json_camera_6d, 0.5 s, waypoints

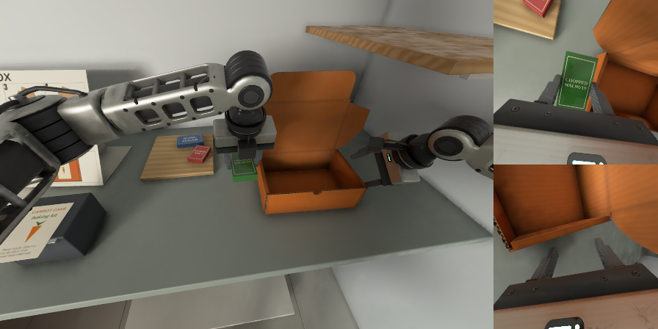R 303 16 513, -22 28 93, -8 -96 27, 70. L -10 -5 445, -6 53 85, 99 -10 13, 54. Base. Head 6 40. Camera 393, 0 -77 -64
{"right": {"position": [0.303, 0.016, 0.513], "rotation": [-0.971, 0.015, -0.238, -0.081, -0.959, 0.273], "gripper": 0.070}, "left": {"position": [-0.010, -0.005, 0.445], "rotation": [-0.156, -0.841, 0.518, 0.986, -0.102, 0.131], "gripper": 0.054}, "base": [0.000, 0.000, 0.000], "head": [0.098, 0.698]}

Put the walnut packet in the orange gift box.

{"right": {"position": [0.303, 0.016, 0.513], "rotation": [-0.971, 0.014, -0.239, -0.081, -0.959, 0.273], "gripper": 0.070}, "left": {"position": [0.109, -0.014, 0.454], "rotation": [-0.093, -0.846, 0.524, 0.995, -0.064, 0.074], "gripper": 0.044}, "base": [0.000, 0.000, 0.000], "head": [0.098, 0.698]}
